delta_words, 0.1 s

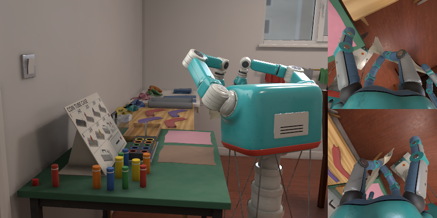R 475 285 2008, -14 97 22, 28 25 -93, 0, tips 0 -10 120, 75 0 122, 0 1 118, -75 0 122. L 318 287 1900, -8 97 23, -29 -25 93, 0, tips 0 10 120, 75 0 121, 0 -1 118, -75 0 122. Base. Camera 481, 0 19 98, 100 -1 0

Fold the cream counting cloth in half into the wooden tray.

R left 3 up 1 near 1 tipaway 0t500528474i500500500m500466459 L left 3 near 1 tipaway 0t500485491i500500500m500520484r500500500 B505496550
